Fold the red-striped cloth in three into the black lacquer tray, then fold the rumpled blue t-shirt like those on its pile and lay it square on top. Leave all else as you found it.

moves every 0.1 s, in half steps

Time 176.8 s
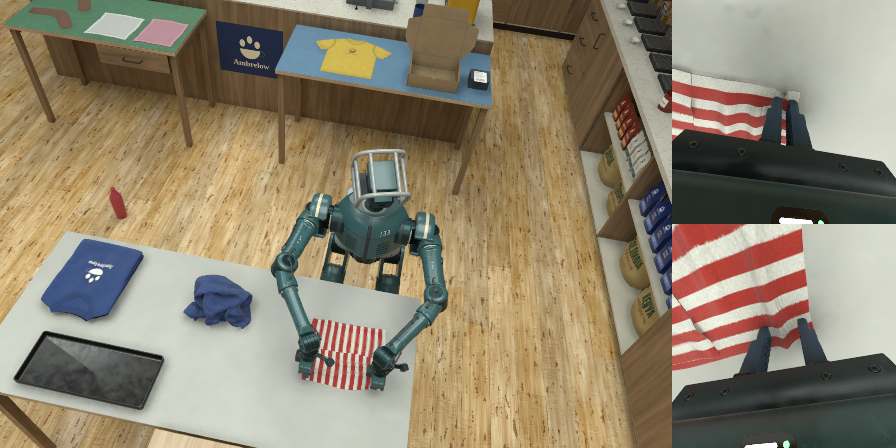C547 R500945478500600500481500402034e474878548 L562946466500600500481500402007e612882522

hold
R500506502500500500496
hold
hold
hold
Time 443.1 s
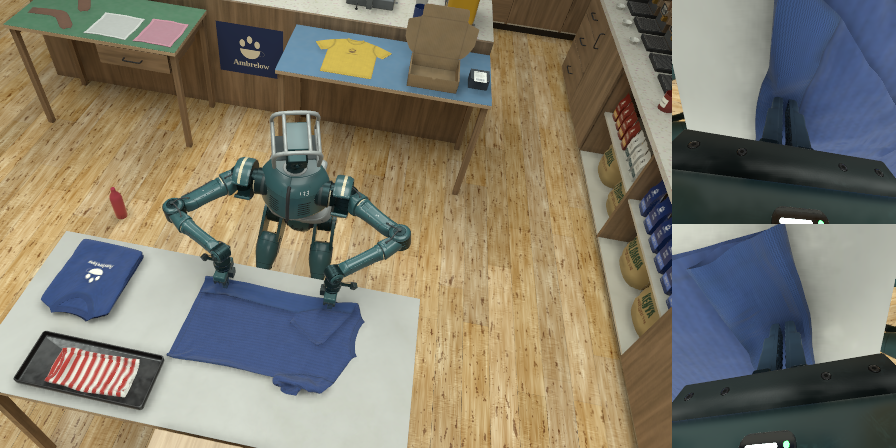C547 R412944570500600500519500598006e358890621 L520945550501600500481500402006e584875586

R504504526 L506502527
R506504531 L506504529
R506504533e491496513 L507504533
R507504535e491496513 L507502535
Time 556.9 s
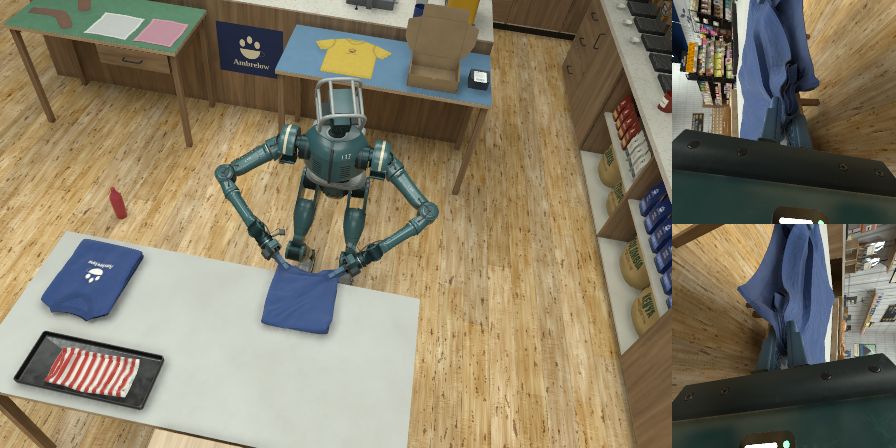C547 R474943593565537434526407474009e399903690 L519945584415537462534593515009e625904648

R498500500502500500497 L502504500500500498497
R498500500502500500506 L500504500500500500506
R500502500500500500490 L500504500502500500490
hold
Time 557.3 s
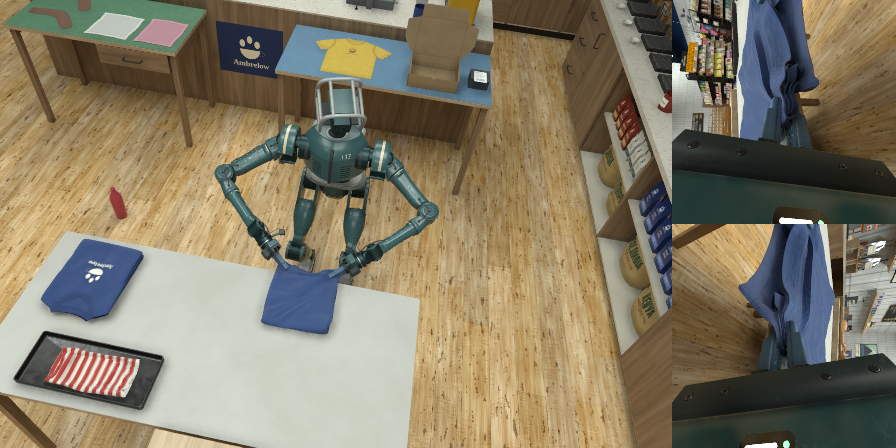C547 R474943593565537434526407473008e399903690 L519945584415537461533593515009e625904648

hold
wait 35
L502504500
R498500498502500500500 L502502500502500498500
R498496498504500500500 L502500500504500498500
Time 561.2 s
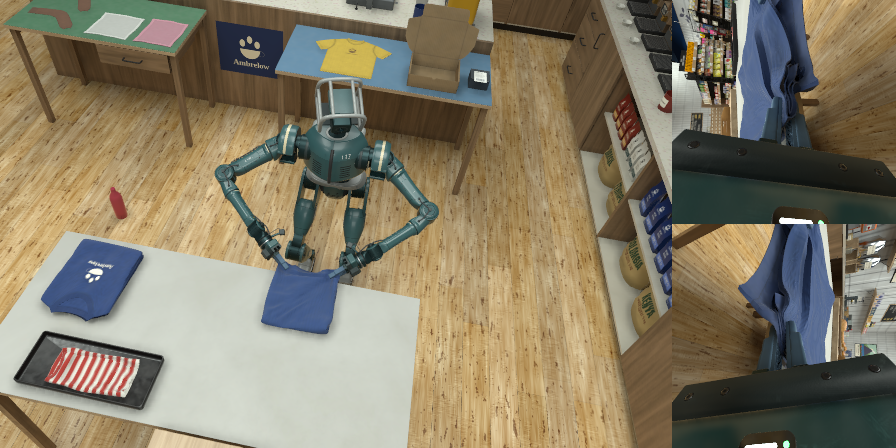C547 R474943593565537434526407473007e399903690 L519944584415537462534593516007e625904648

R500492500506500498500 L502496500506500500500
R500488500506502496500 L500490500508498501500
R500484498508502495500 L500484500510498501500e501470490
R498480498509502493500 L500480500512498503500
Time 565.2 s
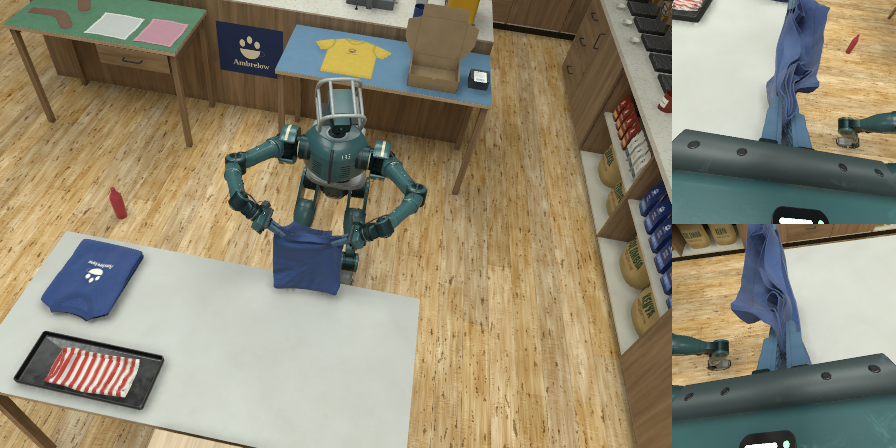C547 R472875585579557480484488402007e415865667 L518876576419557510520512597007e602863634

R500462496514504497500 L500464498514498497500
R500468496512502497500 L500468498514498499500
R500472498512500497500 L500472498512498499500
R500478498510502497500 L498478498510498499500
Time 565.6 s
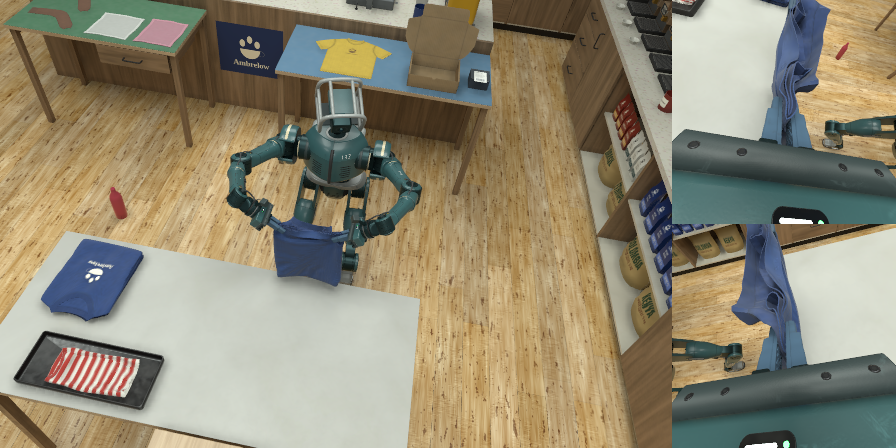C547 R472869584580558484482497402007e422861664 L518870576419557514519503598007e596859633

R500484498506502498500 L498484498
R498490500 L500488498504500500500
R500496500502500500500
hold
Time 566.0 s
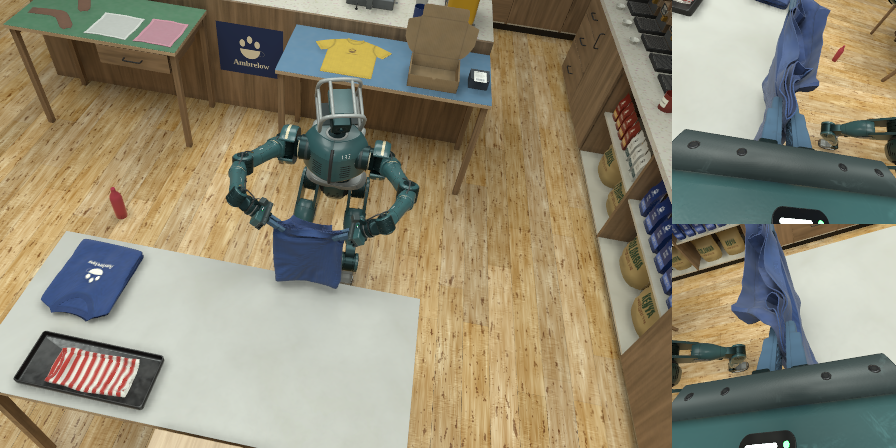C547 R472866584580558485482500402007e424859663 L517867575419557515519500598007e593858632

R500500500
hold
hold
hold
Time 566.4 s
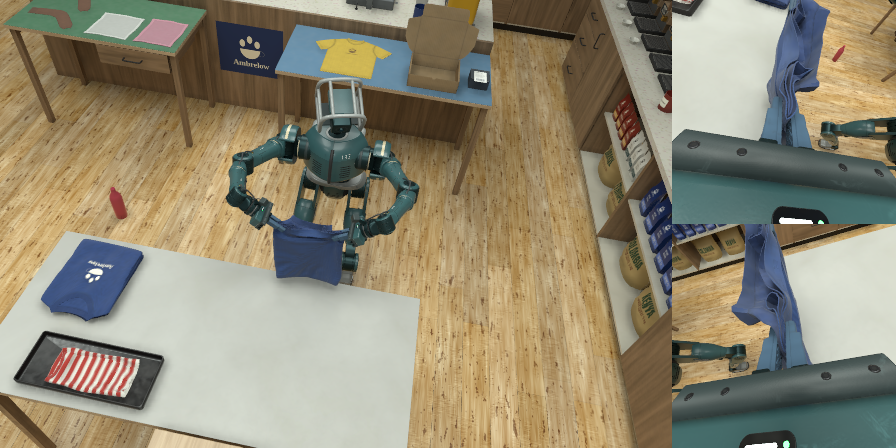C547 R472866584580558485482500402007e424859663 L517867575419557515519500598007e593858632

hold
hold
hold
hold
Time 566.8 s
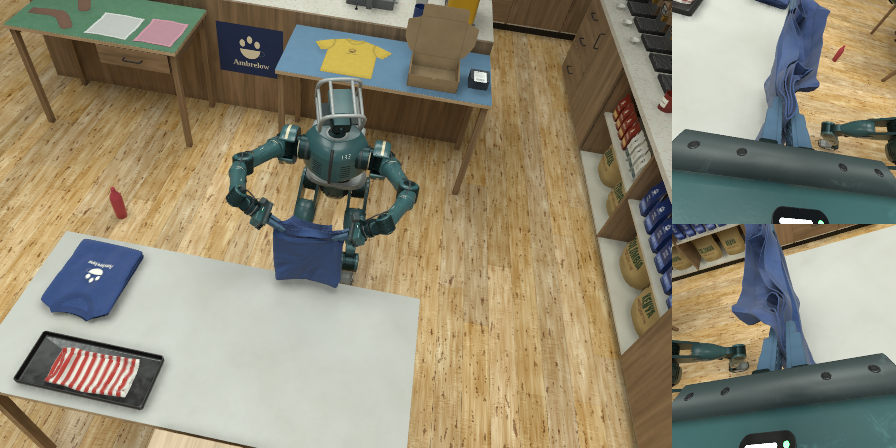C547 R472866584580558485482500402007e424859663 L517867575419557515519500598007e593858632

hold
hold
hold
hold
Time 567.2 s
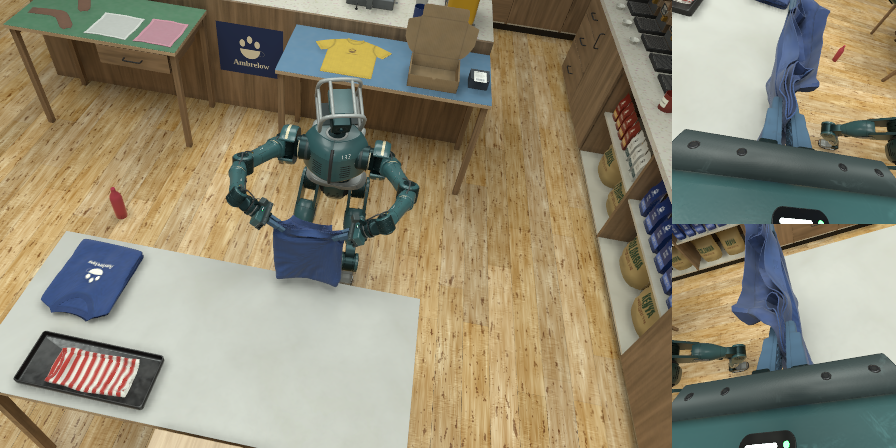C547 R472866584580558485482500402007e424859663 L517867575419557515519500598007e593858632

hold
hold
hold
hold
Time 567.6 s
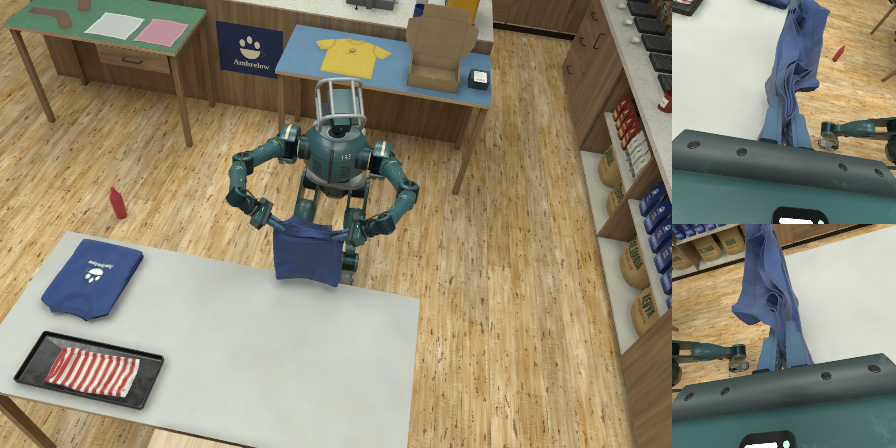C547 R472866584580558485482500402007e424859663 L517867575419557515519500598007e593858632

hold
hold
R500498502 L498498504
R498496506 L498498506
R497494510 L497496510
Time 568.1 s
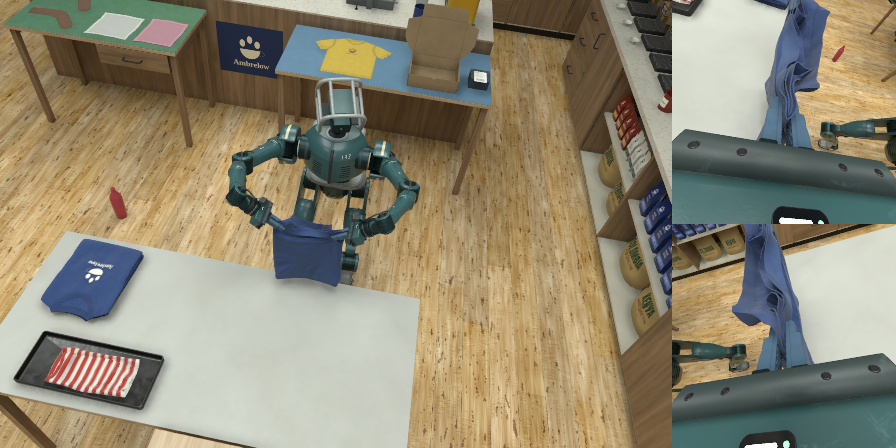C547 R472866585580558485482500402007e423859663 L517867576419557515519500598007e593858632

R495494514 L497494514
R492492519e481492517 L494490520
R492492523e476492520 L492490521e517488509
R490490525 L492490525
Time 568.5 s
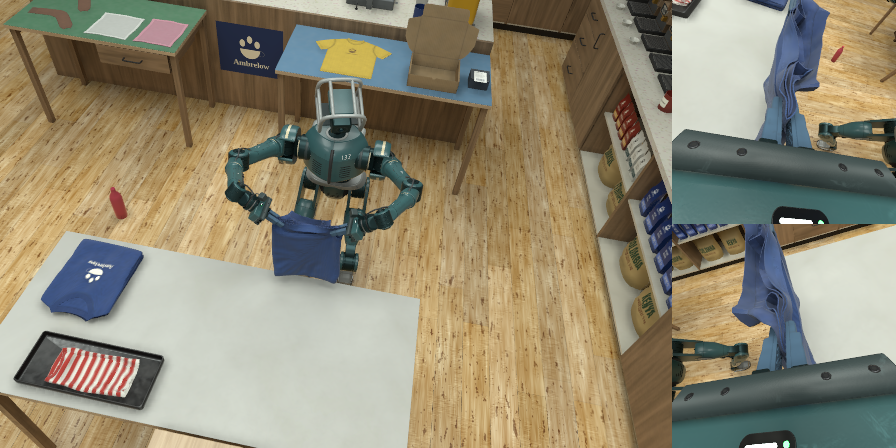C547 R470864589580558485482500402007e419858667 L516865580419557515518500598007e596857634

R490490525 L492490527
R490490527 L490490529
R490490531 L490490529
R489492533 L490492531
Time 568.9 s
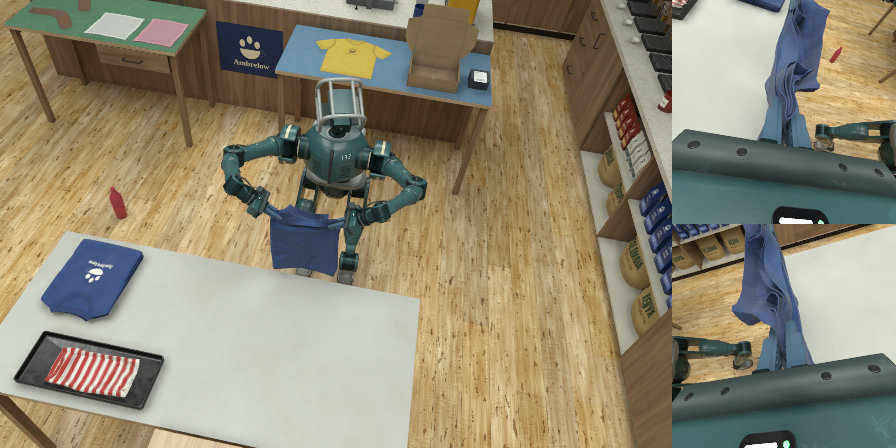C547 R468862594580558485481500402007e413858672 L514864586419557515518500598007e601855636

R490492531 L490494531
R490494529 L490494531
R490496531502500498500 L490496531
R490498531 L490498531
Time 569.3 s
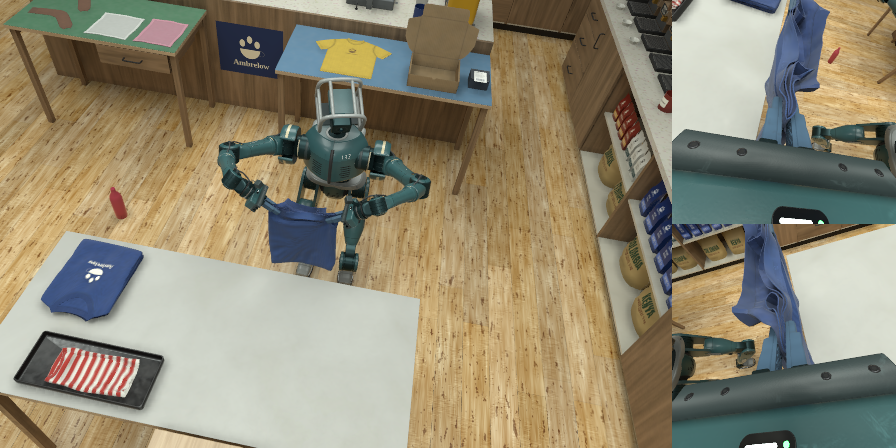C547 R466861602581557485481500402007e408859677 L511862594419557515518500598007e604854637

R489500533 L489500533
R489500537 L491500535
R487500539 L489500539
R487500541 L487500543502500498500
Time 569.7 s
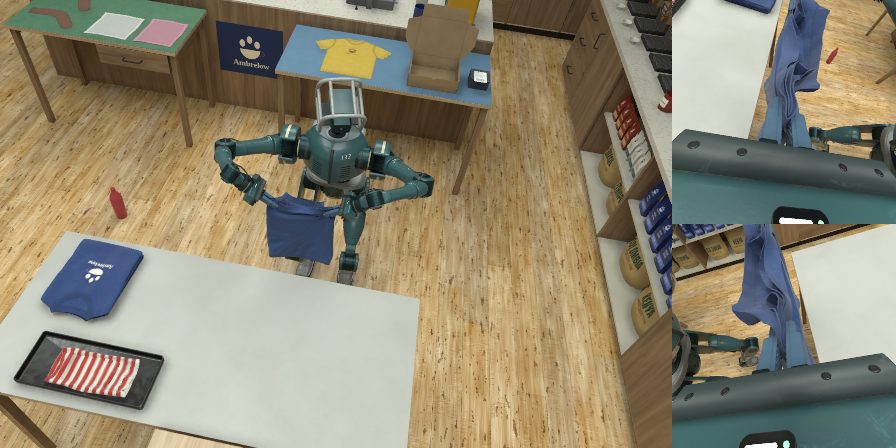C547 R464861609581557485481500402007e402860684 L509862601419557515518501598007e608854639

R486500545e475502540 L486500545
R486498549 L486500549
R484498551 L486500551e517486515
R484500553 L486500553
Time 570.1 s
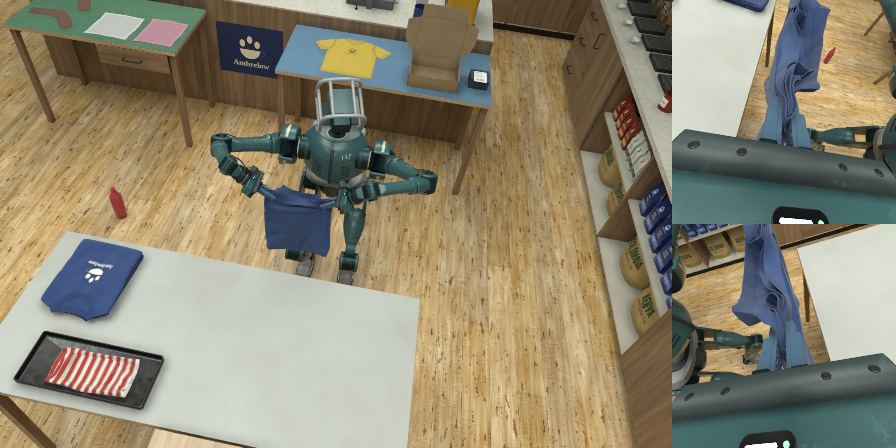C547 R460861621581557485481500402007e397861693 L505862612420557515518500598007e611852642

R484500555 L484500555
R484500557 L484500555
R484498557 L486500555
R484498557 L486500557
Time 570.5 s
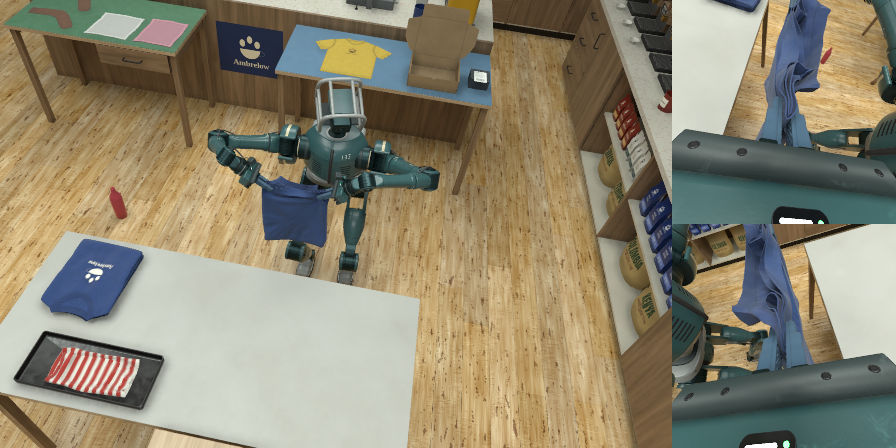C547 R457861633580557485481500402007e392864703 L502863625420557515518500598007e614849644

R486500557 L484500557
R484500557 L483500559
R484500557 L484500557
R484500557 L484500557e501478514
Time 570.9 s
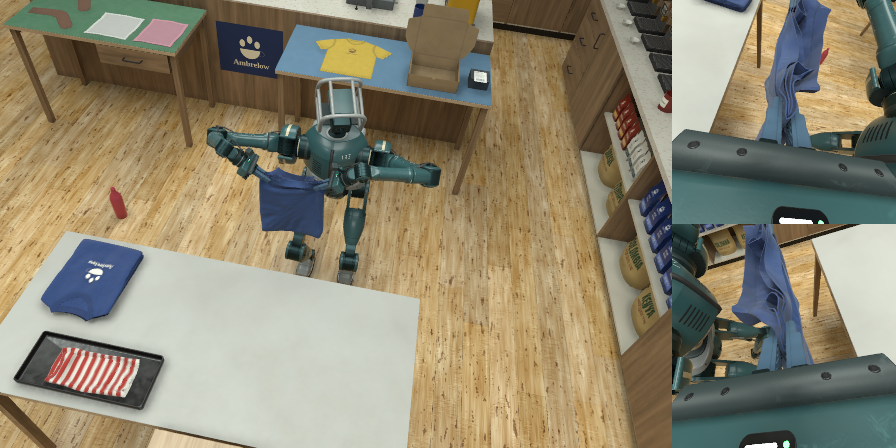C547 R453861644580557485481500402007e389868714 L499862636419557515518500598007e614847646

R484500555 L484500557
R486498555 L486500555
R486498553 L486500551
R486500549 L488500549
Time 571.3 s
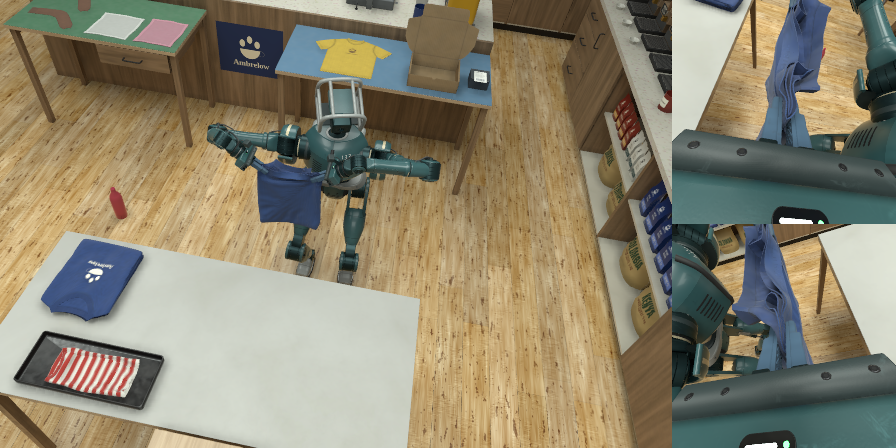C547 R450861656580557484481500402007e387872723 L495863648420557515518500598007e614842649

R486500549 L488500549
R488500545 L486500545
R489500543 L487500543
R489498539 L489500539
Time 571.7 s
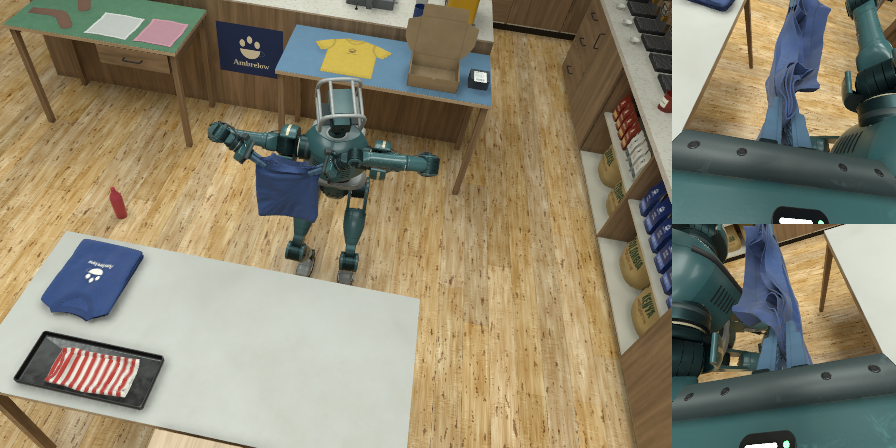C547 R447861666580557484481500402007e387876731 L492863658420557515518500598007e612837651

R489500537 L491500535
R492500531 L494500532
R492500527 L494500528e495480516
R494500522 L494500524e495482514
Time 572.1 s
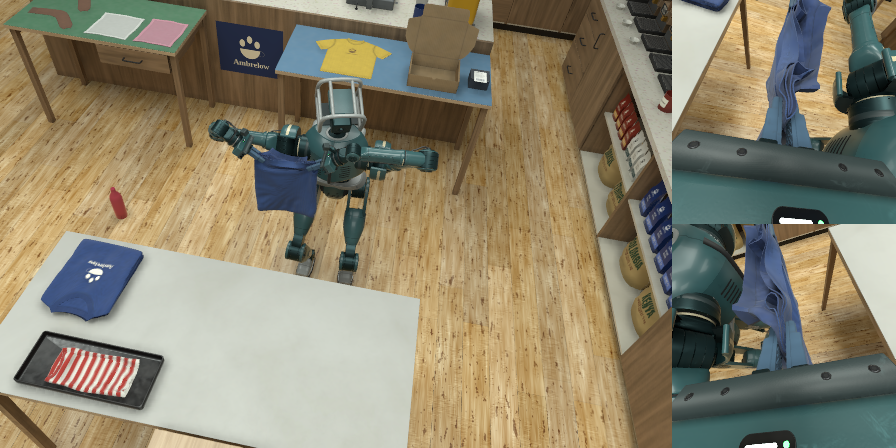C547 R445861674580558485481500402007e387879737 L491863665419557515518500598007e610833654

R495500518 L495500518
R497500512 L497500512
R497498508 L498498506
hold
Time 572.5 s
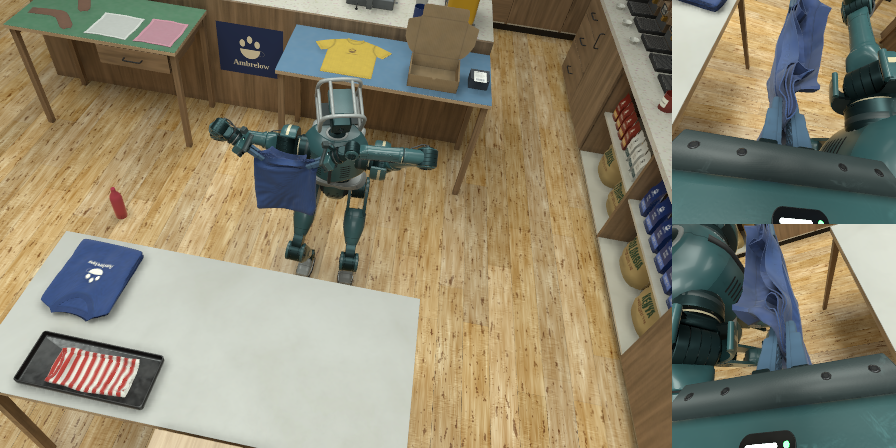C547 R445861676580558485481500402007e388880739 L490862668419557515518500598007e610831655

L500500500
hold
hold
hold
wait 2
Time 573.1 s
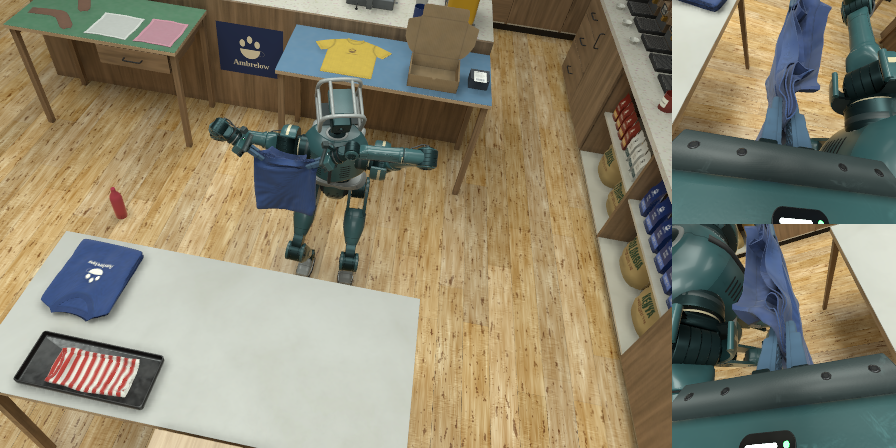C547 R444861676580558485481500402007e388880739 L490863668419557515518500598007e610831655

hold
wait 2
B501499500
B502498500
B502496500
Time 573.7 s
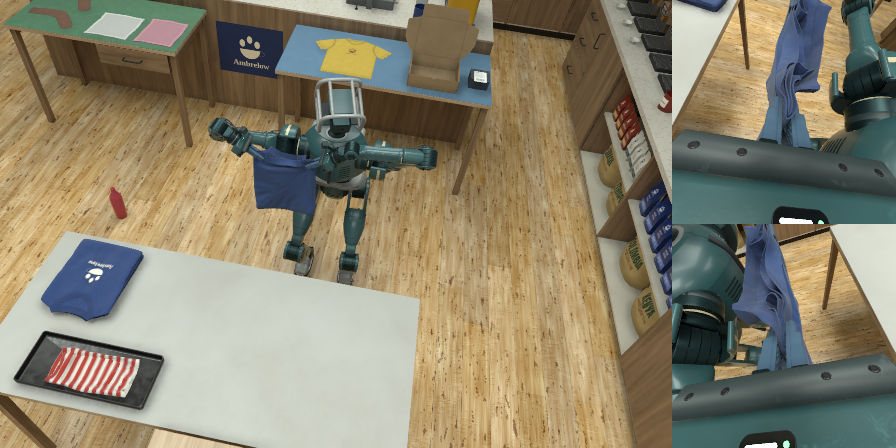C547 R444861676580558485481500402007e387880739 L489862667419557515518500598007e609831655

B503493500
B504491500
B505489500
L500500500 B505487500
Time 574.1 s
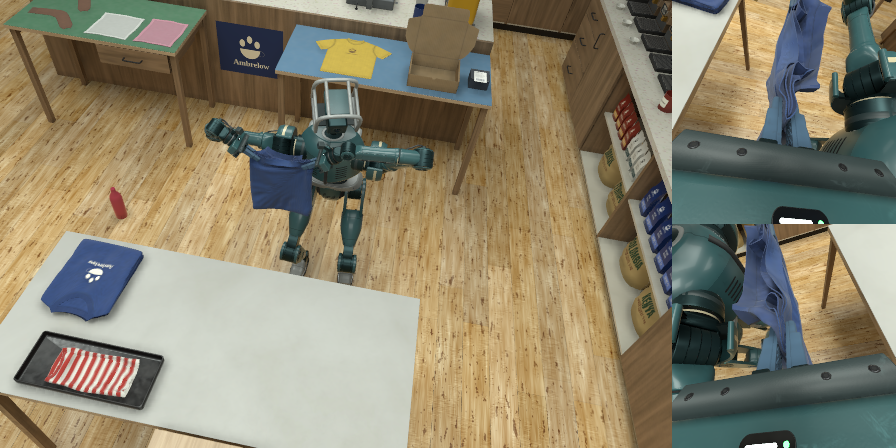C547 R439861675580558485481500402007e383880738 L485862666419557515518500598007e605831654

B506485500
B507483500
B509481500
B510479500
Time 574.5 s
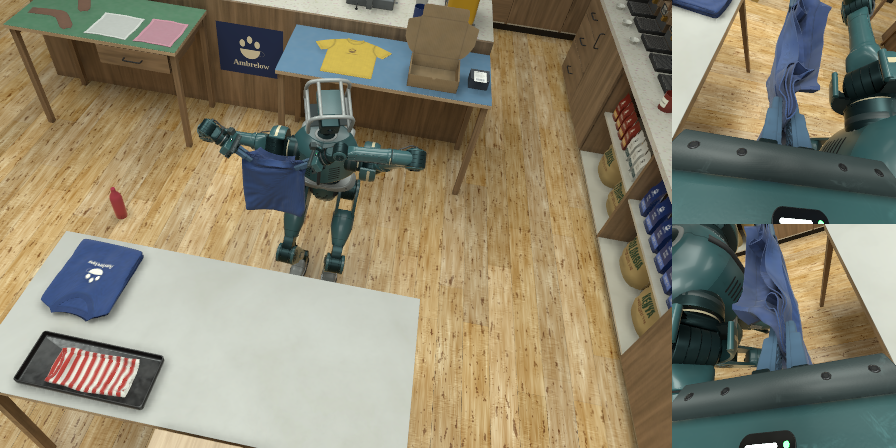C547 R431861673580558485481500402007e376880736 L476862664419557515518500598007e597831652

B510478500
B510476500
B511474500
B512472500
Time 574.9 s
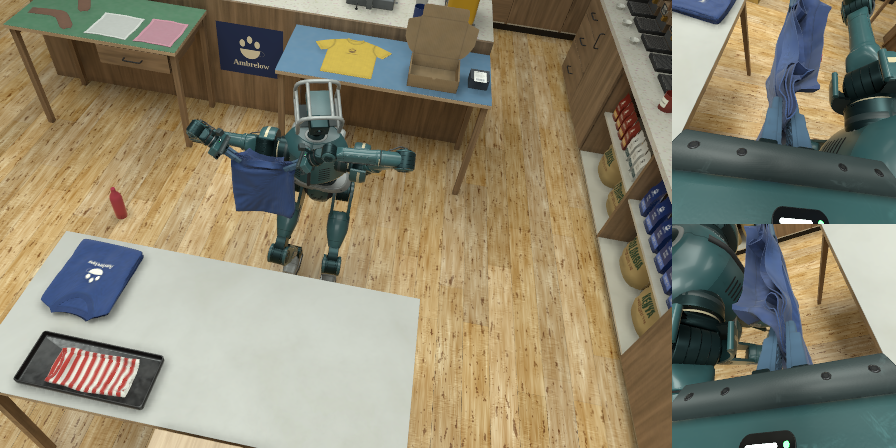C547 R420861670580558485481500402007e364880733 L465862662419557515518500598007e586831650

B513471500
B514470501
B514468501
B515467500
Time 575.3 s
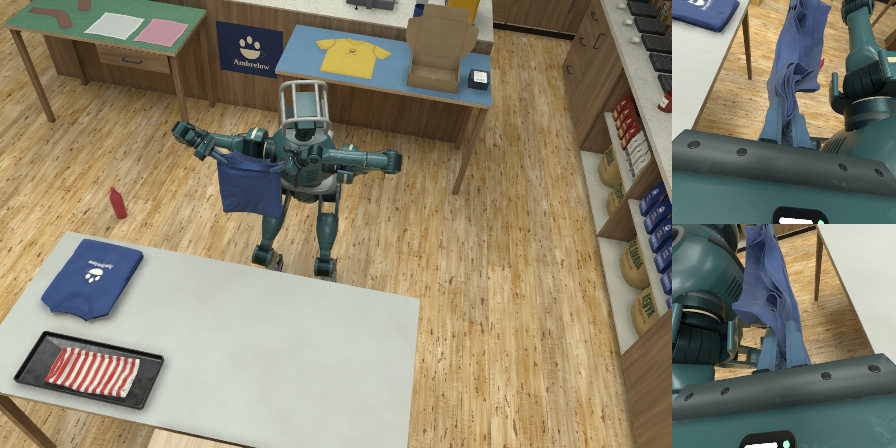C547 R407861667580558485481500402007e350880730 L453862659419557515518500598007e572831646

B515466500
B515464500
B516463500
B517463500
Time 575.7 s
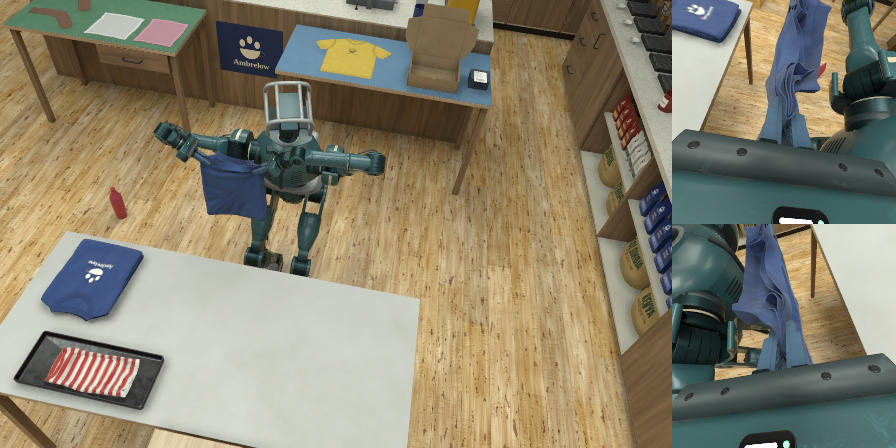C547 R388861663580558485481500402007e334880726 L434862654419557515518500598007e556831643

B517463500
B517462500
B517461500
B517460500
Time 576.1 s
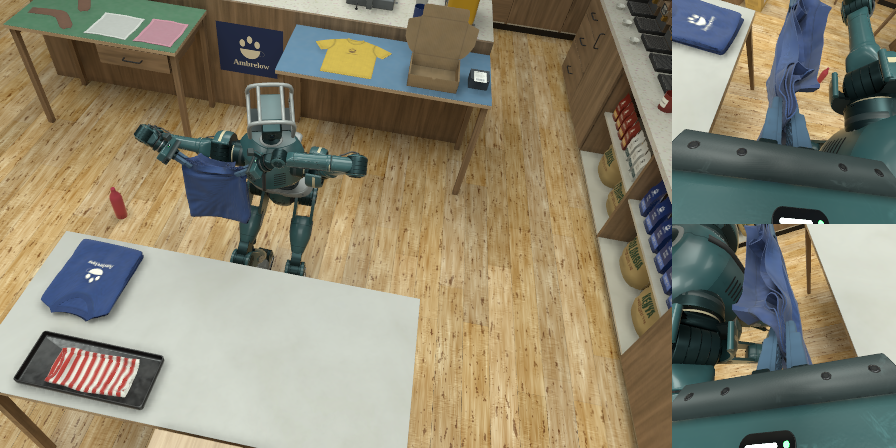C547 R371861658580558485481500402007e316880722 L416863650419557515518500598007e538831638

B517460500
B518459500
B518460500
B518460501
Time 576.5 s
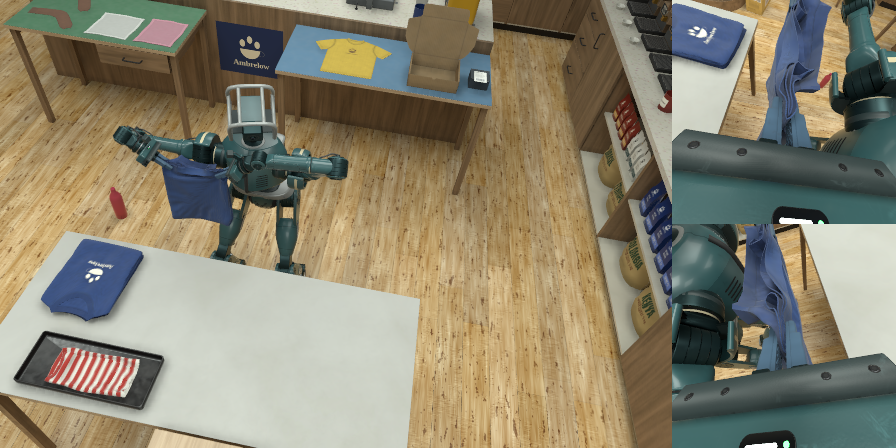C547 R352861654580558485481500402007e297880717 L397863645419557515518500598007e519831634

B518460501
B517460500
B517460500
B517461500
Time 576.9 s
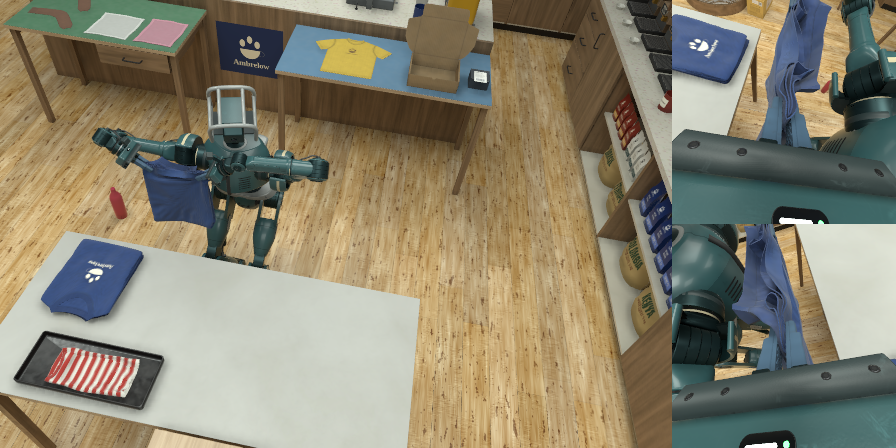C547 R335861650580558485482500402007e278880713 L381862642419557515518500598007e500831630

B517462500
B517462500
B517463500
B516463500
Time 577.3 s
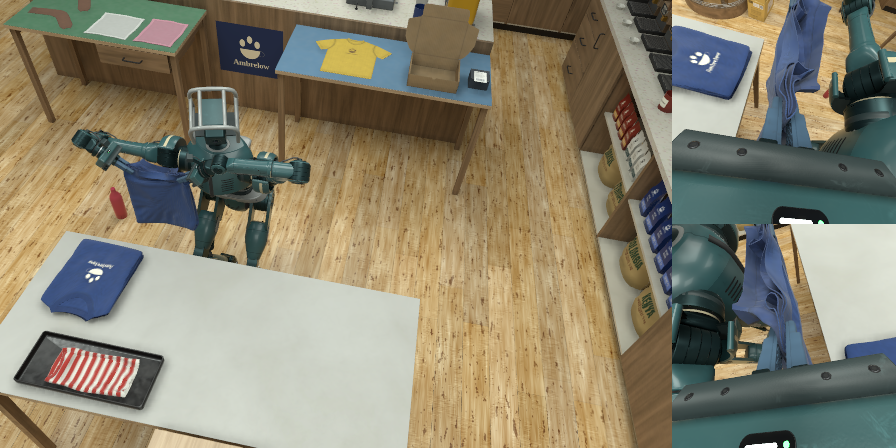C547 R315861645580558485482500402007e261880708 L361863637419557515518500598007e483831625

B515464500
B515466500
B515467500
B514468500
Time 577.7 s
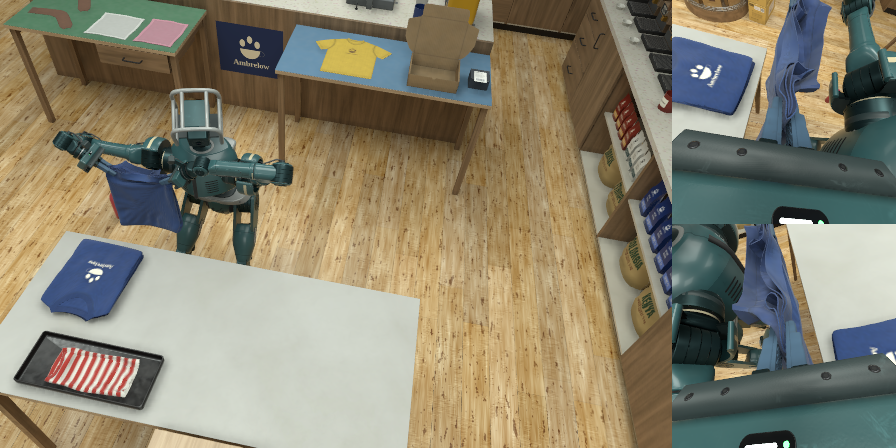C547 R300861641580558485482500402007e244880705 L345863633419557515518500598007e467831622

B513470500
B513472500
R502500500 B512473501
B511474501
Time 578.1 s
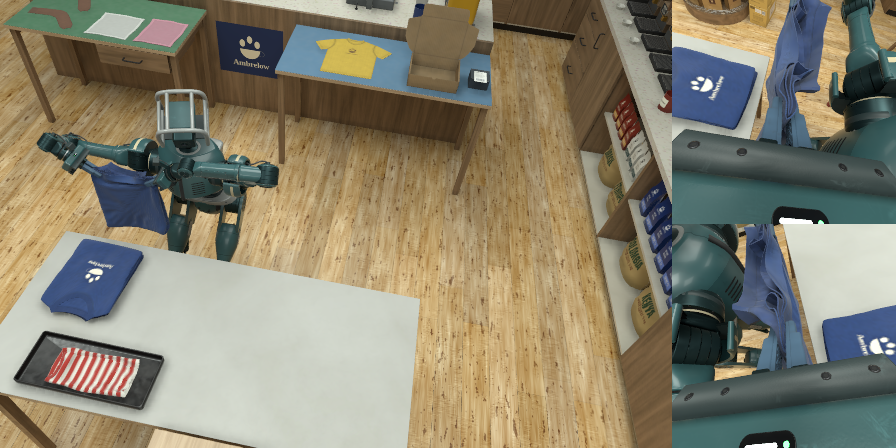C547 R288861639580558485482500402007e231880701 L333863630419557515518500598007e453831618

B511475500
B510477500
B509479500
B508482500
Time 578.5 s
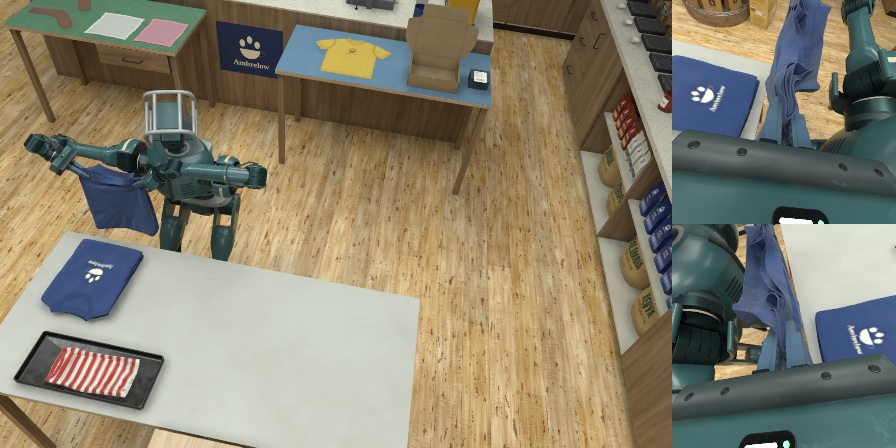C547 R276861636580558485482500402007e220880699 L321863628419557515518500598007e442831616

B507484500
B507485500
B506487500
B505489500
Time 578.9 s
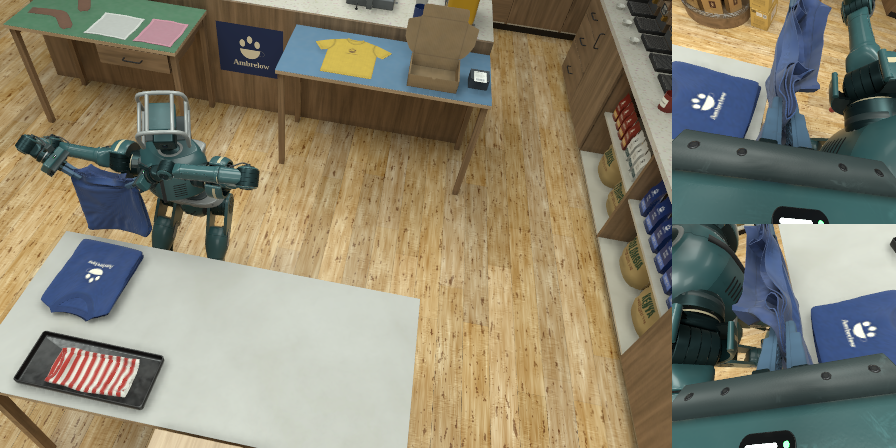C547 R269861634580558485482500402007e213880697 L315863626419557515518500598007e435831614

B504491500
B503493500
B502496500
B501498500
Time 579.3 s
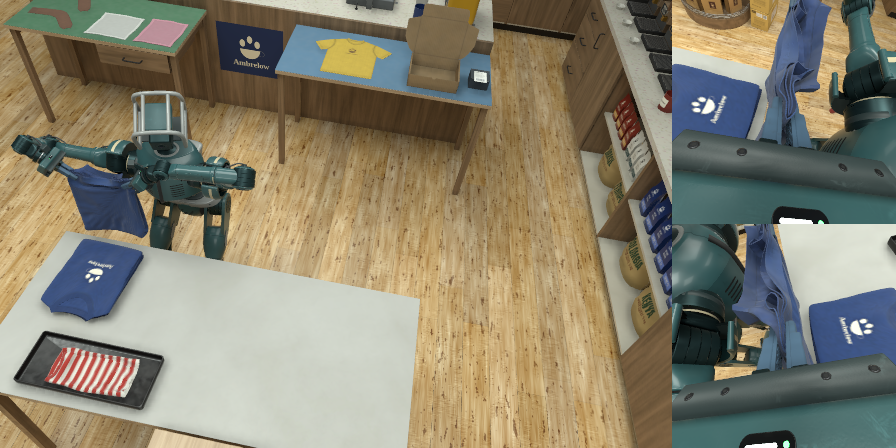C547 R267861634580558485482500402007e210880696 L312863625419557515518500598007e432831613

hold
hold
hold
hold
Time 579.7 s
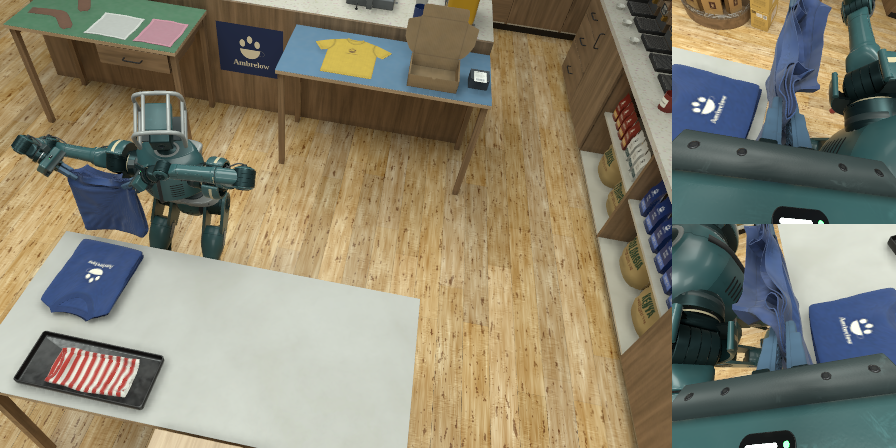C547 R267861634580558485482500402007e210880696 L312862625419557515518500598007e432831613

hold
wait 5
R500504500 L500504500
R500506500 L500506500
R502512498 L502512498
